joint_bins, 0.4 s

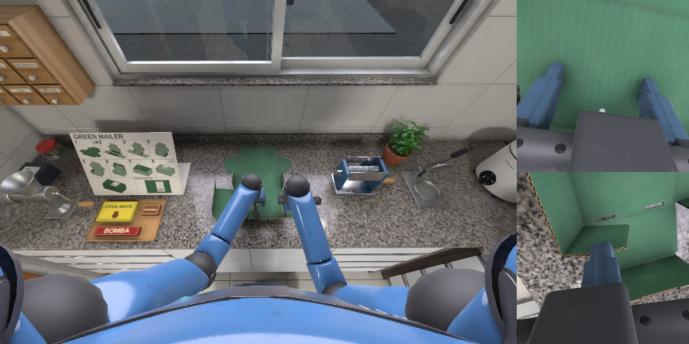R joints -15 -1 112 -3 -101 -75, 447 -124 97, 18 0 -98, 98 -1 18, 0. L joints -27 13 80 -4 -86 27, 502 18 17, 15 0 -99, 0 -100 0, 80. Torso joints 836. Base. Head -1 56. Camera 96 0 851, 57 -1 -82, -1 -100 0

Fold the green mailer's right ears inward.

136 162 100 129 124 120 3 128 127 130 128 127 128 216 128 128 128 128 128 128
